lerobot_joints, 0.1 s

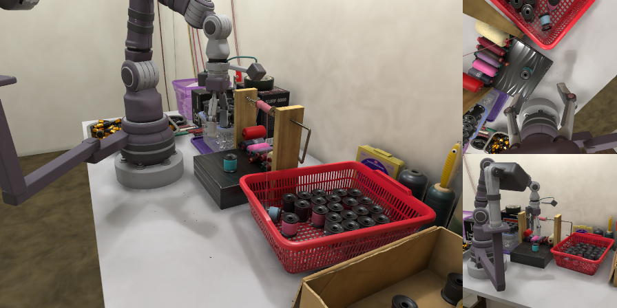R joints 18 5 6 116 1 58 -16, 209 -47 171, 0 0 -100, 5 -100 0, 62. Camera 438 -612 388, -30 86 -42, 94 34 1
{"j1.pos": 18.4, "j2.pos": 5.3, "j3.pos": 6.4, "j4.pos": 116.2, "j5.pos": 1.1, "j6.pos": 58.4, "j7.pos": -15.9, "grip.pos": 67}

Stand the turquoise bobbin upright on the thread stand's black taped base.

{"done": true}
